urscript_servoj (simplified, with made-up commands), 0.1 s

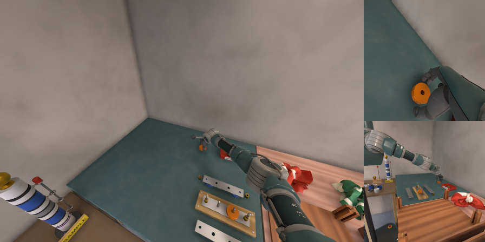R joints 65 22 -77 44 51 -44 35, 754 -167 800, -1 0 -100, 100 -4 -1, 64, tips 15 7 124, 24 86 125, 7 86 125, -10 41 66, -22 39 59. Torso joints 714. Base. Camera 143 -5 1453, 82 -1 -57, -2 -100 0
servoj([1.1388, 0.3839, -1.3515, 0.7736, 0.8898, -0.7602, 0.6156])
rq_move(86)
set_thumb([0.015, 0.007, 0.124])
set_index([0.024, 0.086, 0.125])
set_middle([0.007, 0.086, 0.125])
set_ring([-0.010, 0.041, 0.066])
set_little([-0.022, 0.039, 0.059])
set_torso([0.714])
set_base([0.000, 0.000, 0.0000])

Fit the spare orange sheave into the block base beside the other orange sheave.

servoj([1.1395, 0.3801, -1.3511, 0.7672, 0.8915, -0.7589, 0.6127])
set_middle([0.007, 0.085, 0.125])
set_little([-0.021, 0.039, 0.059])
